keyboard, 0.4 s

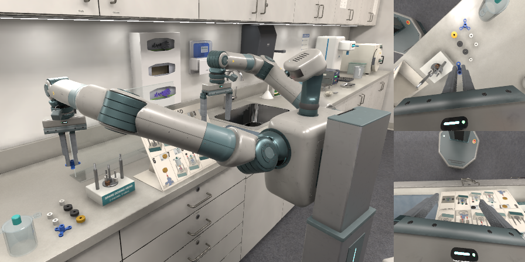R 85 380 1208, 0 100 0, -78 0 -62, 128. L -436 443 918, 1 100 0, -94 1 -34, 14. Base. Camera 615, 0 34 94, 100 0 0

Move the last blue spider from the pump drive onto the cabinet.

L> a66 f61 s39 q20 x6
